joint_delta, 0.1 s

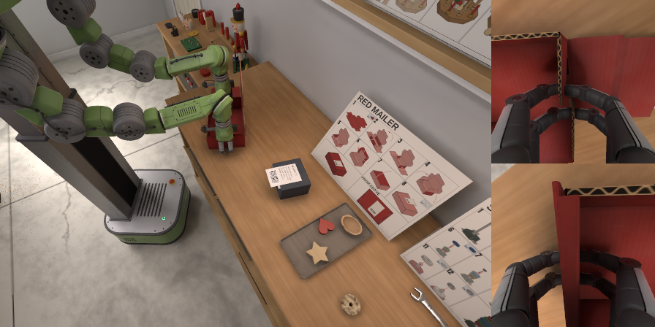R joints -19 16 42 37 37 -115 -38, 572 -34 -1, 1 -2 -100, -9 100 -2, 4, tips 18 -10 127, 18 10 127, -18 10 127, -18 -10 128. L joints 0 0 52 52 44 -125 -46, 558 201 29, 6 0 -100, 0 100 0, 0, tips 20 -7 131, 18 -20 139, -18 -7 131, -18 8 130. Torso joints 719. Base. Camera 699 -711 870, -4 56 -82, 100 3 -4

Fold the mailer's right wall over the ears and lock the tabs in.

R501499503501503498498496t501507495i500488493m500487492r500519487 L497500499501498502500500t500488488i500523491m500524481r500476482 B500500500
